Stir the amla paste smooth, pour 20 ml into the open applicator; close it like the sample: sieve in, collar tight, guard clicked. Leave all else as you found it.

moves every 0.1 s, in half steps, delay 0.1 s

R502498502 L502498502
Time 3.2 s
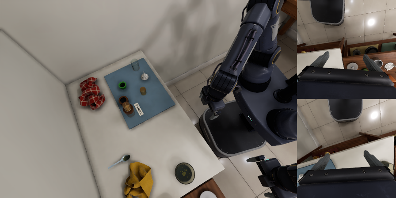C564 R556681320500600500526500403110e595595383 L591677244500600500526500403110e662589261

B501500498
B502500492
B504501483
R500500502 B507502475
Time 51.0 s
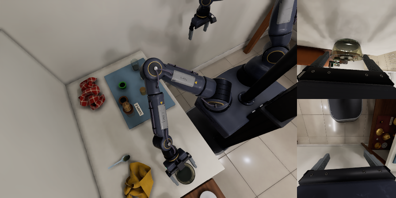C564 R562681446500600500416500445110e633595428 L528712244547567442578499563110e492633345

L502498500
hold
hold
hold
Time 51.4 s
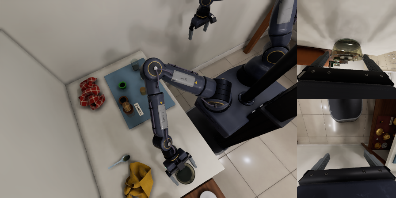C564 R562681446500600500416500445110e633595428 L528711244547567442578499563110e492633345

L502496500
L498488504
L494476510
L486458520
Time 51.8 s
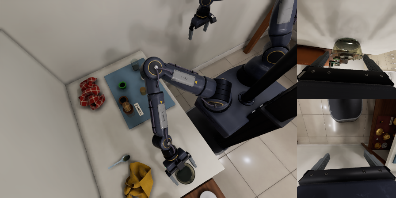C564 R562681446500600500416500445110e633595428 L527710245547567442578499563110e493632346

L480442528500500502500
L469438545502500504500
L461442559506500504460
L447452577510498506460
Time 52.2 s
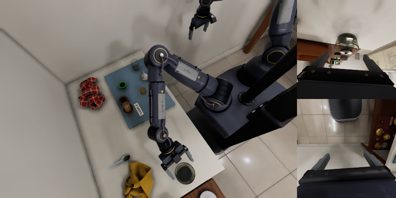C564 R562681446500600500416500445110e633595428 L520697255545569444578500563110e500624358

L441466587512498510460
L438474595514498512500
L436476601516498512472
L434478603516498512500
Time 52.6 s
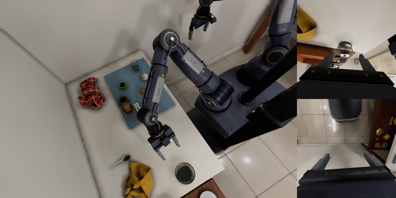C564 R562681446500600500416500445110e633595428 L506691275540578451577500564070e511618371

L434480601514498512500
L434478601514498514500
L434478601516498514500
L434478603516498512500
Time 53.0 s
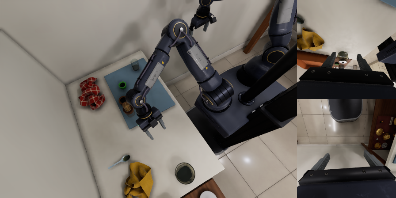C564 R562681446500600500416500445110e633595428 L494686294534585459577500564068e518615377

L434478603516500512500
L434478601516500514500
L432478603516498514500
L434480601516498514500
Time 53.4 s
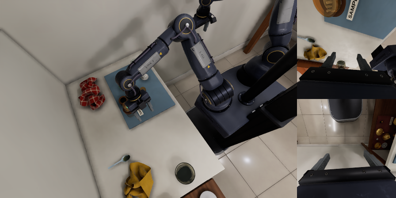C564 R562681446500600500416500445110e633595428 L477681318525592470576500565068e524612381

L432482603516498514500e502508508
L436494599516498512500e494514510
L434508599516498512500e488518510
L436528597514500514500e484522510
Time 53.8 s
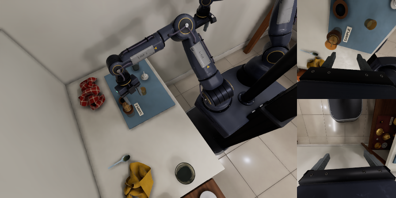C564 R562680446500600500416500445110e634595428 L463680340517597481575499566068e524615383

L439544593514500514500e482530512
L439554591514498512500e476536512
L439558589514498512500e474540514
L439562591514498514500e474544514
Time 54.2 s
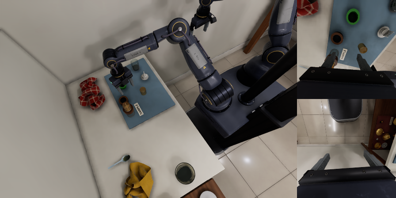C564 R562680446500600500416500445110e634595428 L451689357510599489575499566068e521620385

L443558585514500514500e474544512
L451554573512500512500
L463546555508498508500
L477534534506498506500
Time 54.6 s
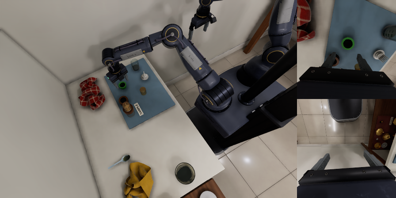C564 R562681446500600500416500445110e634595428 L440701374502600498575500566068e515628387

L488522516504500504500
L498508504
hold
L502498500
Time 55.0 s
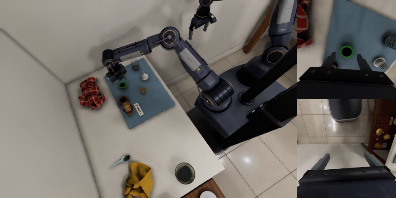C564 R562681446500600500416500445110e634595428 L437705377501600500575500567068e513632388

hold
L502500500
L502514500
L502530502500498502500
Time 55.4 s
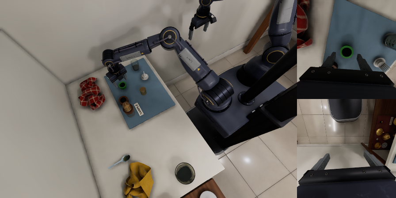C564 R562681446500600500416500445110e634595428 L437705377500600500575500567068e513632388

L502532502
L504524500
L504512498
hold
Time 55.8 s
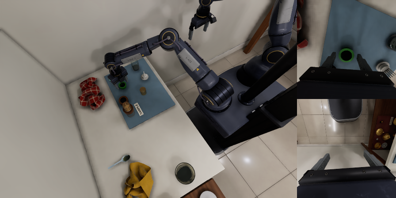C564 R562681446500600500416500445110e634595428 L437712378500600500574500567068e513634389

hold
L502498500500500500479
hold
hold
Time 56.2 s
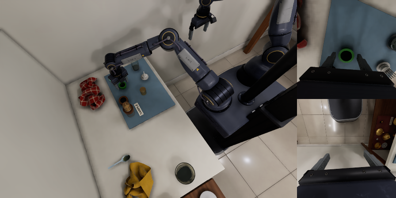C564 R562681446500600500416500445110e634595428 L437712378500600500574500567068e513635389

L502496498
hold
hold
L502498500
